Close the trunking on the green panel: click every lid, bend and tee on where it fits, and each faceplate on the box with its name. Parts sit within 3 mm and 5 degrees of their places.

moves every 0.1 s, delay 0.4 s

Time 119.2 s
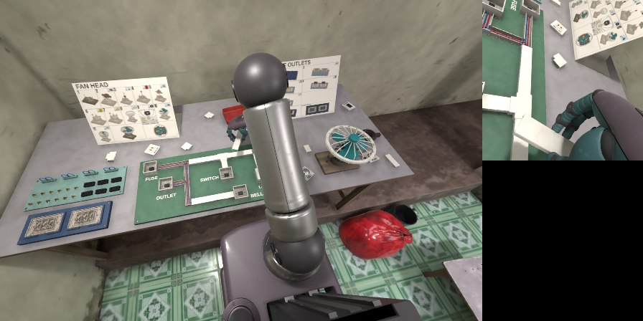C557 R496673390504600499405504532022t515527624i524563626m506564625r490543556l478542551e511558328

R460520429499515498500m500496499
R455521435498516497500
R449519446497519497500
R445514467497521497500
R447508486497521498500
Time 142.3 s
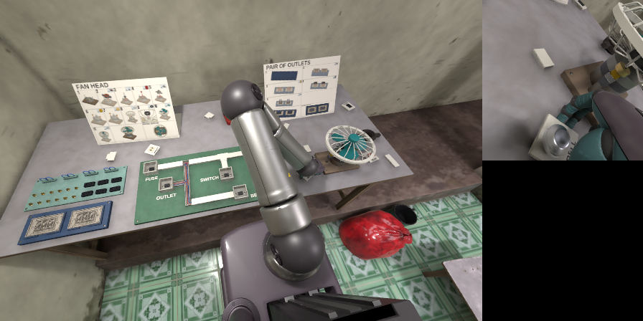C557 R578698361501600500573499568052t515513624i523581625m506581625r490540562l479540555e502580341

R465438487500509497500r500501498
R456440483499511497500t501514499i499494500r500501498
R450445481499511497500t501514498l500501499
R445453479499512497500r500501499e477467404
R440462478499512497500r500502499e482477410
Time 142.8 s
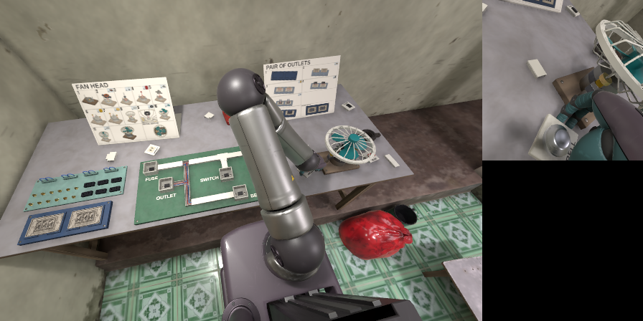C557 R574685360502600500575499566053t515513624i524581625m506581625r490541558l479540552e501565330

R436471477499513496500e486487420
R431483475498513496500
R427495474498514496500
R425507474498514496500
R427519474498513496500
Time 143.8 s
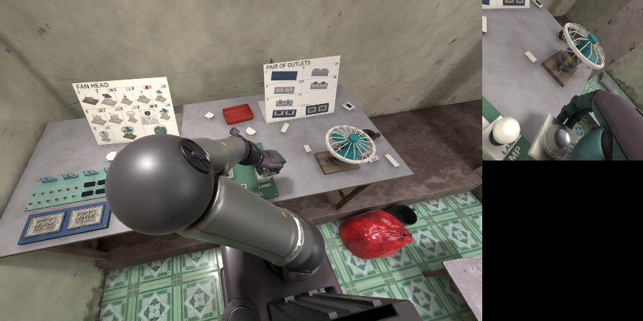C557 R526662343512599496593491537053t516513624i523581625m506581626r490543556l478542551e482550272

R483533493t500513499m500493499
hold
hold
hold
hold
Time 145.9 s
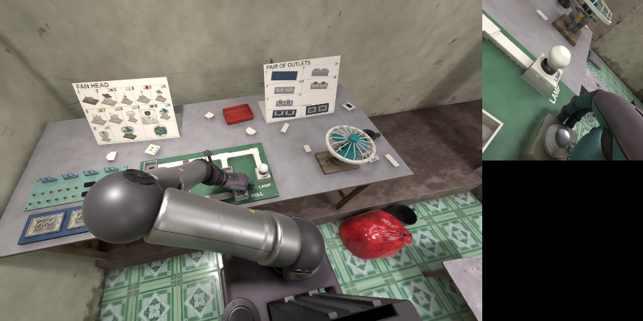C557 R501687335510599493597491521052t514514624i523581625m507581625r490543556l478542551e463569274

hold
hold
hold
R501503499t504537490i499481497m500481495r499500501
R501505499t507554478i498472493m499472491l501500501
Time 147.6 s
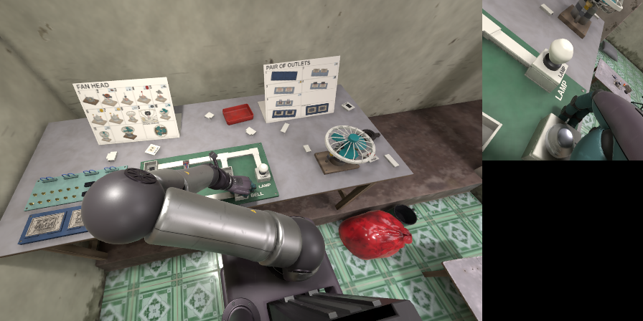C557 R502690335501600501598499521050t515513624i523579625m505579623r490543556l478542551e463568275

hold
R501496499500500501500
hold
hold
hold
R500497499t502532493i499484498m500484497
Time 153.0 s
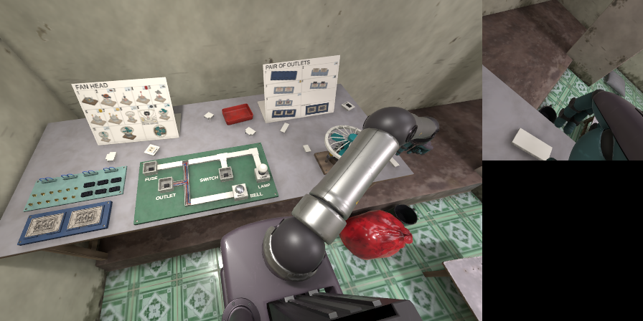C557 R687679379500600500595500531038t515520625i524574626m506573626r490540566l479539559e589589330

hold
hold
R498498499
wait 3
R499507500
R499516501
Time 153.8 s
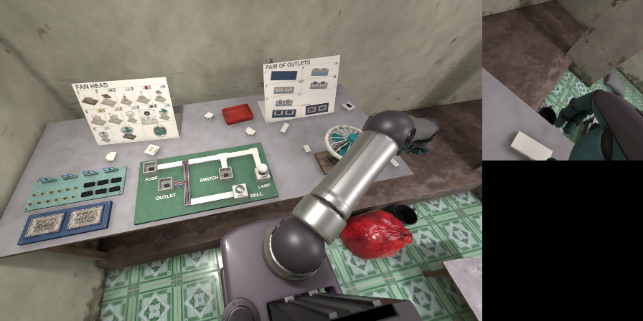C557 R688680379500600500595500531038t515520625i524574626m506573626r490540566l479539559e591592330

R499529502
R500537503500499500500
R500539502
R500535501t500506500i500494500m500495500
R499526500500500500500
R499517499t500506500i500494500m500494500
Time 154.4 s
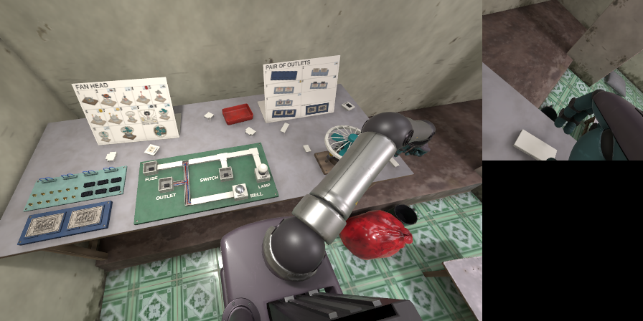C557 R687684380500600500595500531038t515520625i524574626m506573626r490540566l479539559e591594330

R499509499t500506500i500493500m500494500
Rt500505500i500494500m500494500
Rt500503500i500493500m500494500
Rt501506498i499497499m500498499r500500499
Rt502515496i499494498m500495497r500500497l500500498
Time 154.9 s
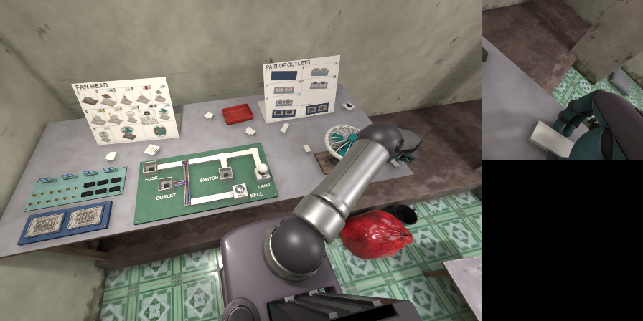C557 R687698380500600500595500531027t515526625i524568626m506568626r490540566l479539559e594604331

Rt503524492i498491496m500492495
Rt503524492i498489496m499491496r500500497l501500497
Ri498488496m499490496r500500497
Rr500500497l501501497
Rt502522493r500500497
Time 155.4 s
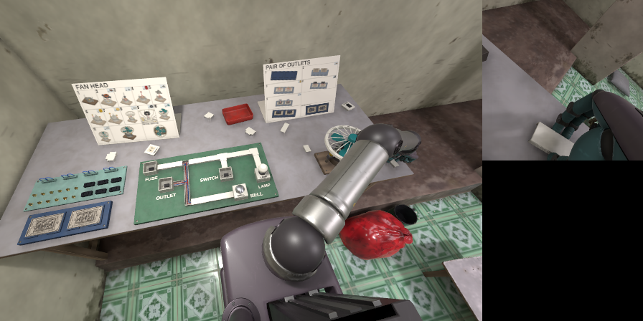C557 R688698381500600500595500531022t515527625i524564626m506565625r490540565l479539558e594605332

R499495498t502520494i499489497m500491497r500500497l500500498
R499485498t502518495i499490497r500501497l500500498
R499466498t502516495i499491497m500492497l500500498
R499444499t501516496r500501498l500501498
R499428499500500499500t501515496i499492498m499493498r500501498
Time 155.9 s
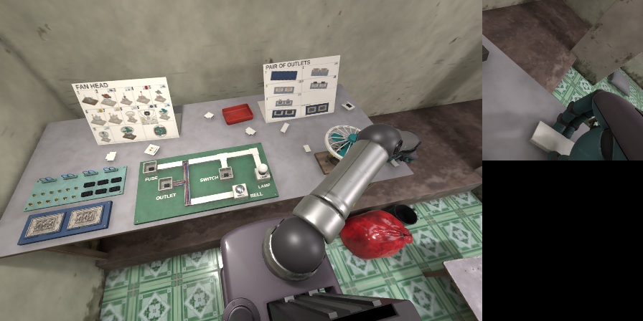C557 R688698381500600500595500531021t515528624i524564625m506565625r490540560l479540555e594605332

R498419499500501499500l500501499
R494416498500501499500t502515496r499501499l500501499
R487415496501501498500r499501499
R473422493t502514496r499502499
R454434490
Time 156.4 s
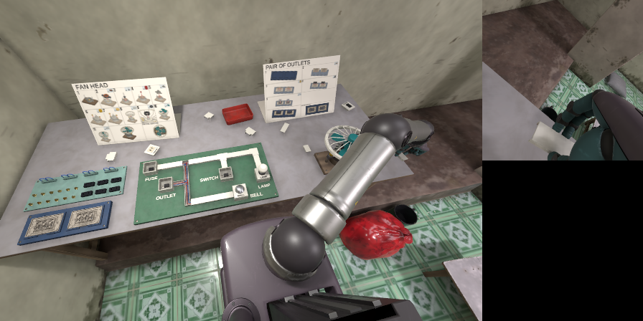C557 R688681380501600500595499531022t514528624i524564625m506565625r490541557l479541552e592595330

R436453488500501499500
R424471485500501499500
R417486484500501498500
R415495483
R413499482500501499500
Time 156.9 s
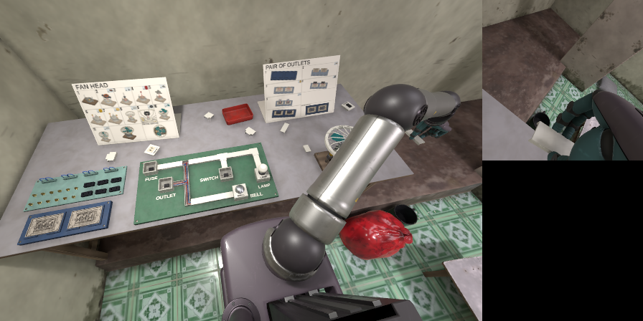C557 R678650379503600501595497530022t515528624i524564626m506565626r490543556l478542551e580572327

R413500482500501499500
R413500482500502499500
R413500483500502498500
R413500483
R413500483501501498500
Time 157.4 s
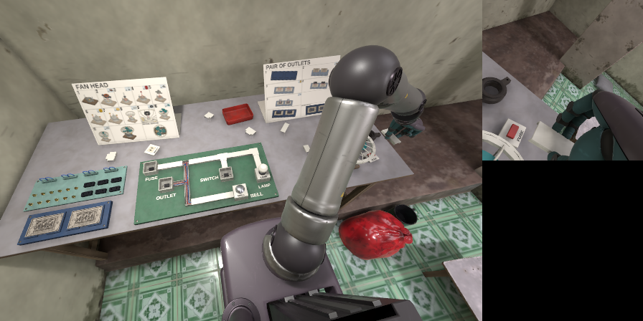C557 R645645373505600501596494529022t515528624i524564626m506565626r489543556l478542551e553553323

R414500483
R414500483501501498500
R414500483
R414499484500501498500
R415499483500502498500
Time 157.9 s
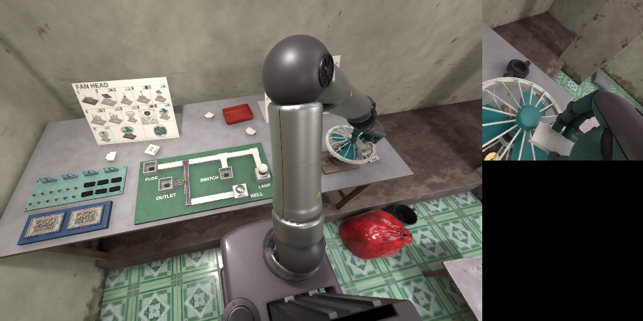C557 R610645366508600502596492527022t515528624i524564626m506565626r489543556l478542551e522546316

R415499484
R415499484500501498500
R415499484501501498500
R415499484501501498500
R414499484501501498500
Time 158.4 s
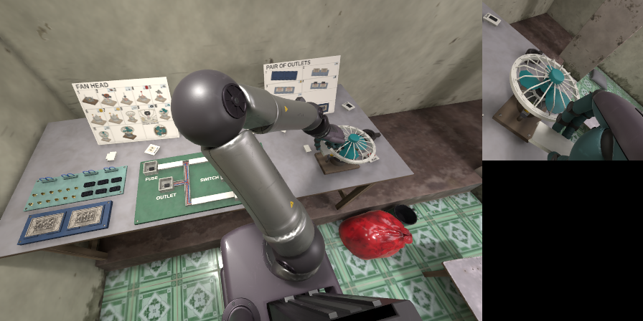C557 R576645360510599503596489526022t515528624i524564626m506565626r489543556l478542551e492549300

R414501484
R414505484500501499500
R415511485500501499500e483526454
R416517485500501498500e484527463
R417523485500501498500
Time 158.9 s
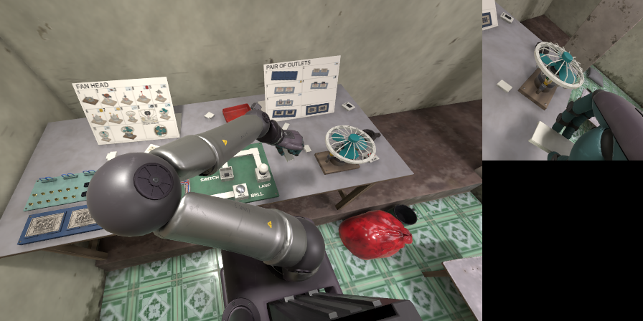C557 R541645353514599503596486524022t515528624i524564626m506565625r489543556l478542551e472559274

R418529485500501498500
R420534486500501499500
R422537486500501499500
R422539486500501499500
R423541485500501499500t501513497
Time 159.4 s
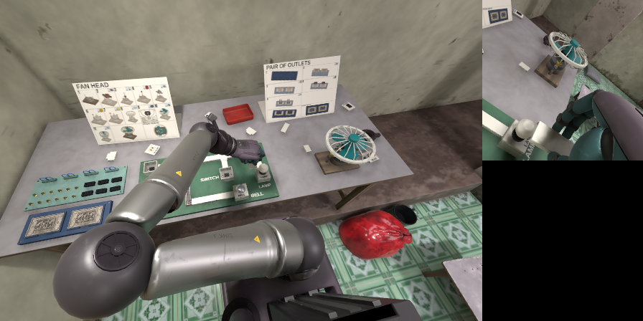C557 R508651347516599504596483522022t515527624i524564626m506565625r489543556l478542551e464570256

R423542485500501499500
R423542486
R425542486500501499500
R429543487e484546512
R440542488e486543514
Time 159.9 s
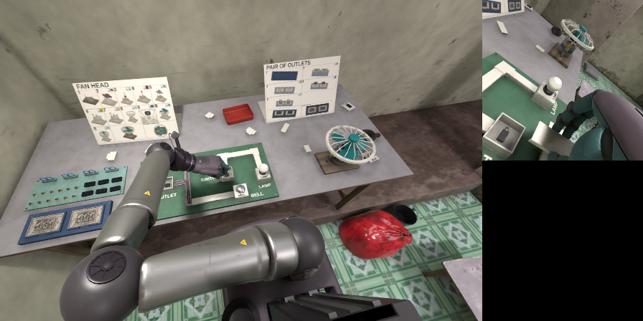C557 R476666341519598504596481521022t515527624i524564626m506565625r489543556l478542551e457584251

R457539491500500500500
R474530494
R488519497
hold
R499503499
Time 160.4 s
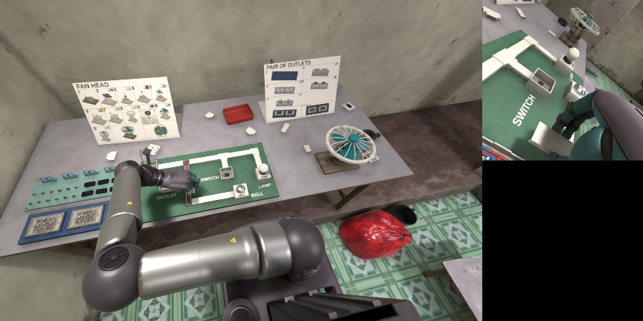C557 R448682336521598504596479519022t515527625i524564626m506564625r489543556l478542551e451600254

hold
hold
hold
hold
R502499500
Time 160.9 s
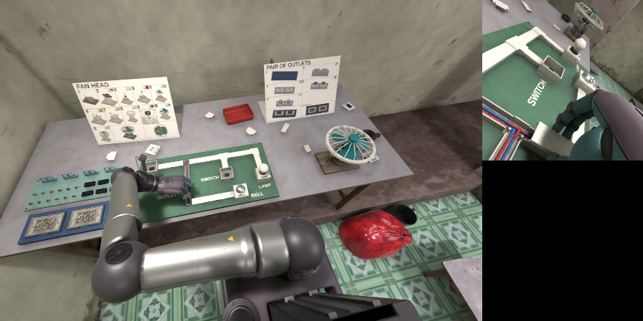C557 R443688335521598504596479519022t515527625i524564626m506564625r489543556l478542551e449606257

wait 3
R502503500501501500500t501517496i498492498m500493497
R502507501502501500500t502523493i498489496m500490495
R502509501i498488496
R502508500t502523493
R502505500m500490496
hold
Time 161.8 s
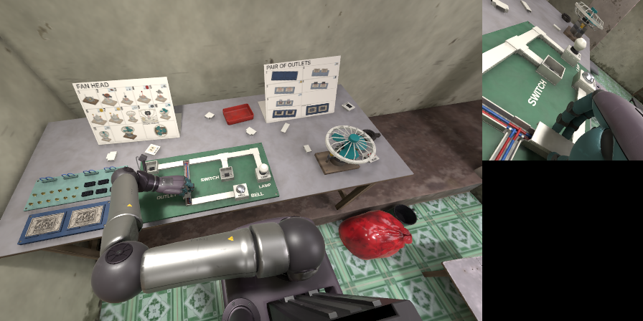C557 R444689335520598505596479519021t514527625i524564626m506564625r489543556l478542551e449606257

R504501500500500501500
R506500501499500503500
R507500501498500509500
R507501501497500514500
R506502501497500515500
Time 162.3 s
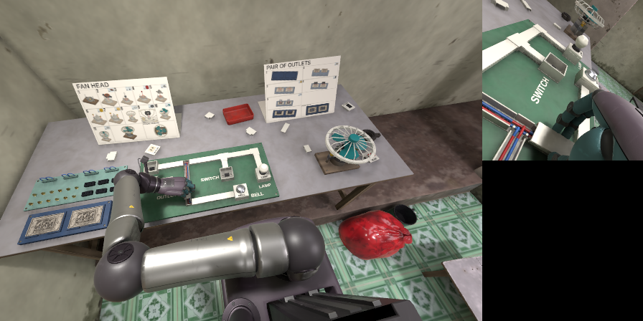C557 R444692336521598506596479518021t514527625i524563625m507564625r489543556l478542551e449608257

R505503500498500514500
R503503500
R502503499499500505500
hold
hold
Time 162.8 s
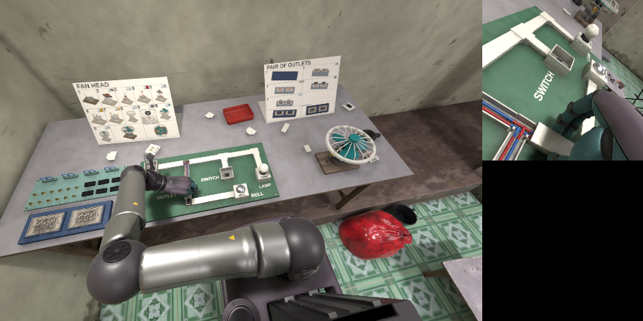C557 R445692336506600502598493519021t514527625i524563625m507563625r489543556l478542551e450602257

Rt503524493m499491497
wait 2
R501502500t505537484i497482493m499484493r500500501
R501504500t508552470i496473488m498476487l500500501
R501508500t509554467i496472487m498474486
R502512500i496471486l501500500
R502516499r500500499l501500499
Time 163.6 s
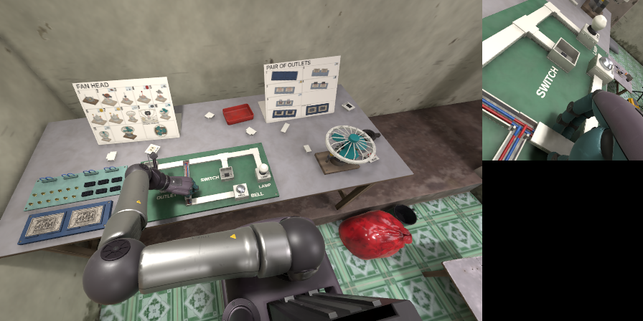C557 R445693336500600501598500519021t514527625i524563625m507564625r489543556l478542551e451599257

R502519499t509553467
R502518500
hold
R501509500
R501503500
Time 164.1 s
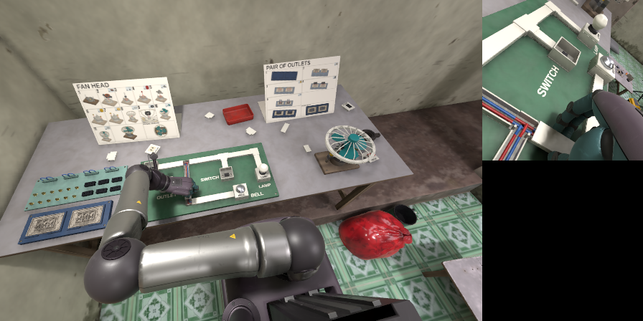C557 R445694336500600502598500519019t514528624i524562625m507563624r490543556l478542551e450600258

R501498500
R501495500
R501495500
hold
hold
hold
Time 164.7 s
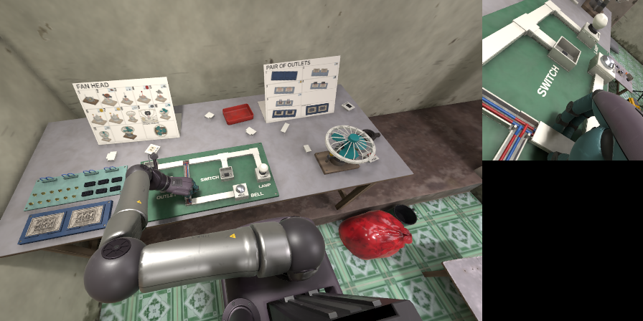C557 R445694336500600501598500518019t514528625i525562625m507562624r490543556l478542551e450600257

R501497500t504531488i497485495m499486494
R501499500t500501500i500499500m500499500
Rt500498500i500502500m500502500
Rt500496500i500504500m500504500
Rt500491499i500510500m500510500r500499502l500499501
R501497499t501491499i499512500m499512500r500497503l500498505
R502489499t501496500i499506500m499506501r500498506l500499504
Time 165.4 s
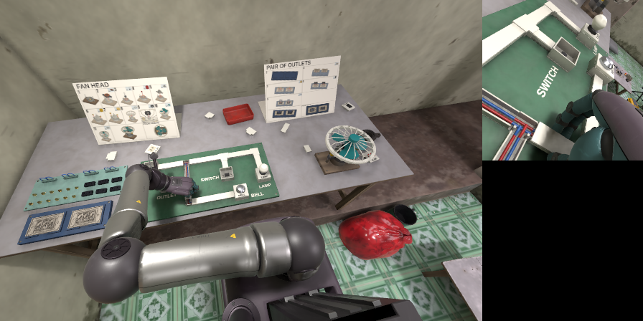C557 R445694336500600501598499519022t514526625i525563625m508563625r490543556l478542551e451599257

R505480501t501499500i499503500m499503500r500499504l501498504e503492495
R518471507500501499500t500501500r500500503l501499504
R534466515501503497500i500501500r500500502l501499504
R552468523501505495500r500500502
R564473528501507494500r500500502
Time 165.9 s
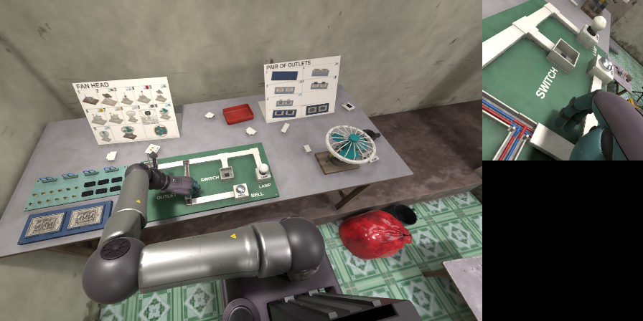C557 R445692336500600501598500519042t515517624i524574625m507575625r490540560l478540555e451599257

R571480531500507493500r500500502
R573484533500508492500r500500502
R574487533501508491500e496506531
R575490533501509491500r500500501e495511534
R575492533501509491500
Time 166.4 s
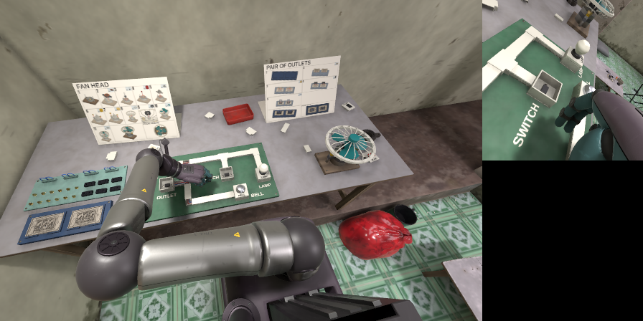C557 R462680344505600502599495513042t515518624i524575625m506575625r490540564l479539559e453592258

R575494534500509491500
R575496534500509491500
R576498534500509491500
R575500534499509491500
R576501534499509491500
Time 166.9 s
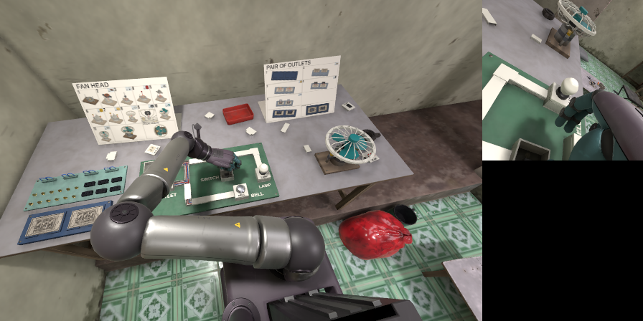C557 R492676358517599501599483501042t515518624i524575625m506575625r490540566l479539559e451593272

R575502534499509491500
R576503533499508491500e518532561
R575505533499508491500e524532562
R575507533499508491500e530532562
R575509534499508492500e536531561
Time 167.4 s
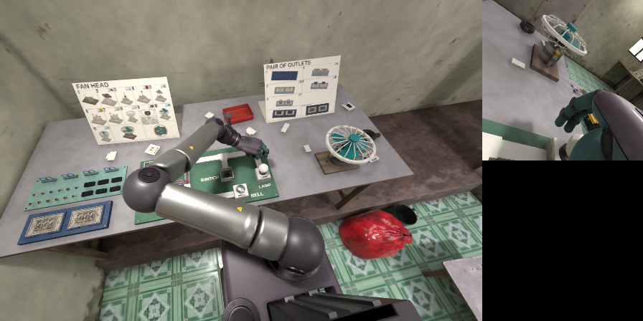C557 R523675372529596496595471489042t515518624i524575625m506575625r490540566l479539559e453600294

R575511534498508492500
R573511532498507493500
R568511529498506494500
R555509523499505495500
R541507517
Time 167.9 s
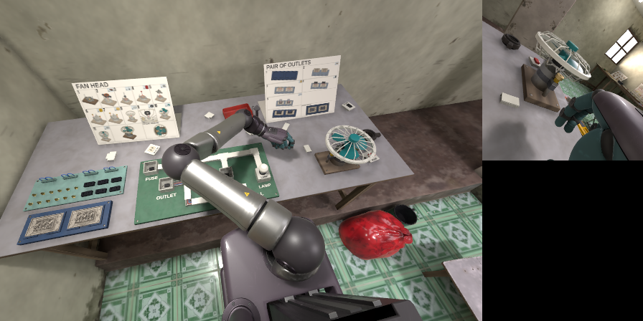C557 R553677386540591490589459479042t515518624i524575625m506575625r490540566l479539559e463612320

R524504510
hold
R505500501
R502500500500500499500
hold
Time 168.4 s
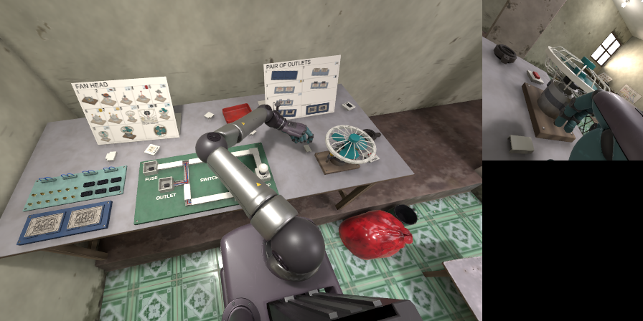C557 R576681396545588485584452473042t515518624i524575625m506575625r490540566l479539559e480622338

hold
hold
R509501499
R520503498
R533509498
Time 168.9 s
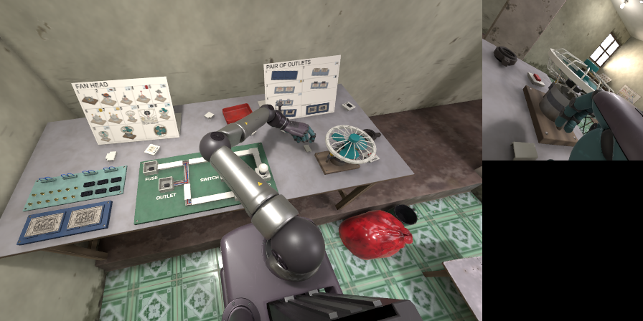C557 R578681397546587485583451473042t515518624i524575625m506575625r490540566l479539559e482623340

R541514497501500501500
R535521497
R524525498
R512524499501500500500
R505519499
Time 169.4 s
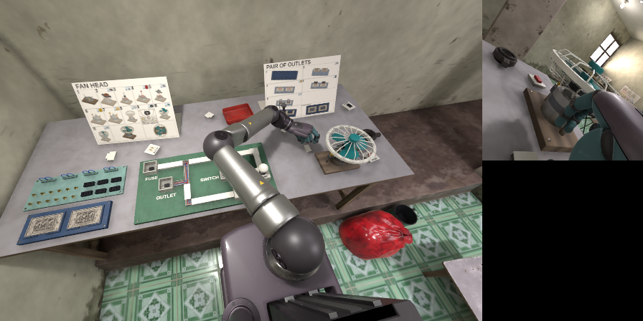C557 R585683397546587484583451473042t515518624i524575625m506575625r490540566l479539559e485624342

R499511500
R494505501
R488502503
R483501505
R483501505
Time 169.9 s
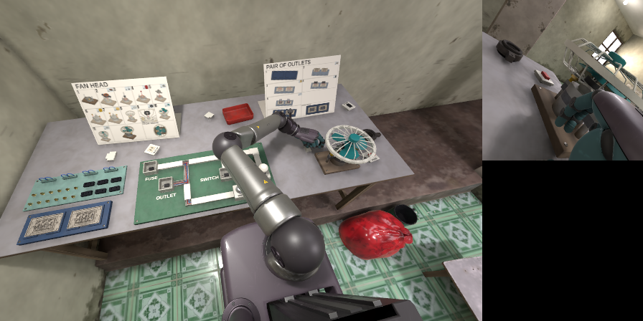C557 R592692397546588485583452473042t515518624i524575625m506575625r490540566l479539559e491629345

R485500504t500496501
R491499502t500495501
R495496501t500494501
R498489500t500494501
R499480500t500498500m500501500e495492497
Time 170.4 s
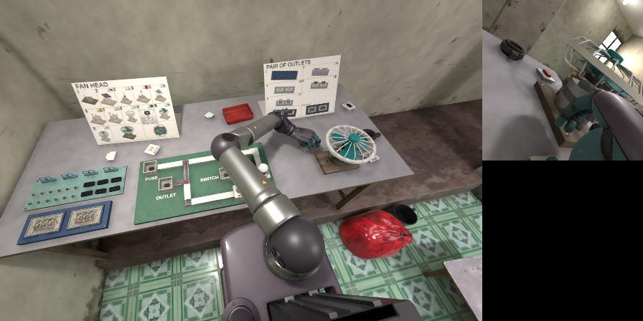C557 R587692398546588486583452472038t515521624i524575625m506575625r490540566l479539559e490630345

R498464500500499501500t500508499i500497500m500498500
R497453500501497503500t501517497i499493499m500494499r500500497l500501498
R495455500502489510500t500505499i500498500m500499500r500500501l500501500
R494467500504481517500t500496500i500501500m500500501r500500501l500500501
R492482500504475523500
